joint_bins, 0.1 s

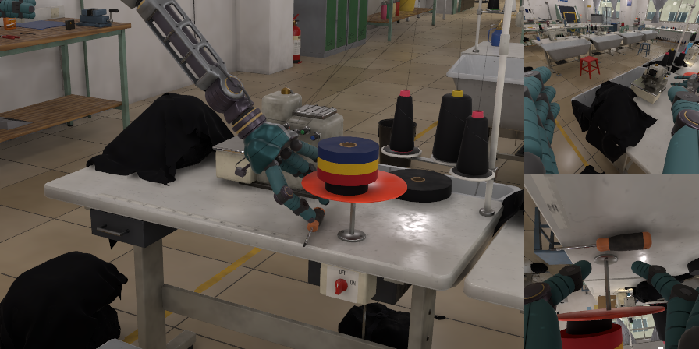R joints 20 76 -54 74 -11 -1 -14, 597 -937 68, 13 -66 -74, 99 12 7, 72, tips 0 -52 232, 37 164 207, 0 49 234, -37 164 207. L joints 14 33 -6 137 -64 -68 88, 667 59 485, 69 -71 -12, -71 -70 3, 202, tips 0 120 232, 37 -117 234, 0 -117 234, -37 -117 234. Torso joints 242. Camera -1010 -1703 735, 82 47 -32, 50 -87 1

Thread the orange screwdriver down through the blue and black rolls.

131 130 129 123 128 129 128 93 128 128 128 128 128 128 128 128 128 128 128 128 128 128 128 128 128 128 128 255 128 128 128 128 128 128 128 128 128 128 128 128 128
